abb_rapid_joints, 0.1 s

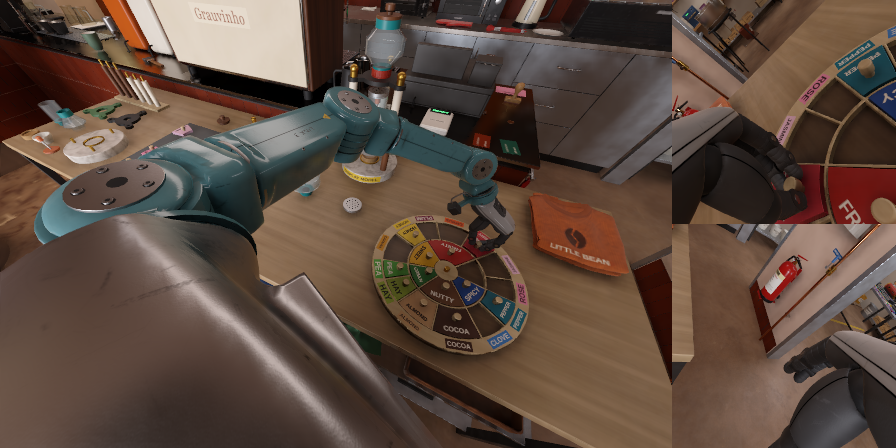R joints -6 49 49 139 56 -108 28, 328 -460 202, 0 0 -100, 94 -34 0, 96, tips 15 -12 123, 21 106 124, 4 106 125. L joints 90 23 -106 63 117 -38 -40, 597 83 42, 0 0 -100, -41 91 0, 7, tips 15 -36 124, 24 -59 126, 6 -57 125. Torso joints 312. Base. Head 52 52. Camera 113 59 521, 39 49 -78, 78 -62 0
T_ROB_R: MoveAbsJ [-5.8,49.1,49.2,139.3,55.8,-108.2,27.7], vmax, fine, tool0;
T_ROB_R: g_MoveTo 96.0;
T_ROB_R: Set_thumb [15.0,-12.0,123.1];
T_ROB_R: Set_index [21.2,105.6,124.3];
T_ROB_R: Set_middle [4.1,106.3,125.3];
T_ROB_L: MoveAbsJ [90.1,23.1,-106.2,63.1,117.4,-38.4,-40.1], vmax, fine, tool0;
T_ROB_L: g_MoveTo 7.1;
T_ROB_L: Set_thumb [14.8,-35.7,124.3];
T_ROB_L: Set_index [23.9,-59.1,125.6];
T_ROB_L: Set_middle [6.3,-56.6,125.0];
Set_torso [312.5];
Set_base [0.0,0.0,0.0];
Set_head [51.7,51.6];

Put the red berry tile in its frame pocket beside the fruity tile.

T_ROB_L: MoveAbsJ [89.7,23.0,-106.1,62.8,117.3,-38.3,-40.3], vmax, fine, tool0;
T_ROB_L: g_MoveTo 0.0;
T_ROB_L: Set_thumb [15.4,-40.7,123.0];
T_ROB_L: Set_index [23.7,-57.0,124.3];
T_ROB_L: Set_middle [6.2,-54.2,123.9];
Set_base [-0.2,0.2,0.0];
